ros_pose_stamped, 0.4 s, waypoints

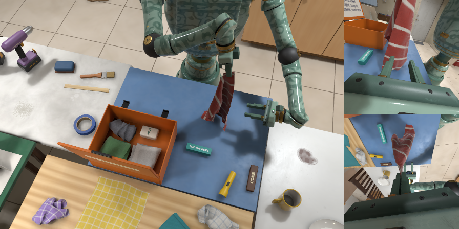R 440 81 410, 21 23 -95, -97 16 -17, 2. L 466 201 168, -26 -94 -21, -96 27 -1, 39. Base. Camera 1149 -86 1368, -47 -4 -88, -5 100 -2
right_pose: {position: {x: 0.4396, y: 0.0809, z: 0.4099}, orientation: {x: -0.650, y: 0.744, z: 0.019, w: 0.155}}
right_gripper: {position: 0.0019}
left_pose: {position: {x: 0.4656, y: 0.2010, z: 0.1677}, orientation: {x: 0.467, y: -0.622, z: 0.382, w: 0.500}}
left_gripper: {position: 0.0393}
base: {forward: 0.0000, left: 0.0000, turn_left: 0.000}

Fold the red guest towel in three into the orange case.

right_pose: {position: {x: 0.4396, y: 0.0809, z: 0.4099}, orientation: {x: -0.649, y: 0.745, z: 0.019, w: 0.155}}
right_gripper: {position: 0.0000}
left_pose: {position: {x: 0.4655, y: 0.2011, z: 0.1677}, orientation: {x: 0.467, y: -0.622, z: 0.382, w: 0.500}}
base: {forward: 0.0002, left: -0.0001, turn_left: 0.000}
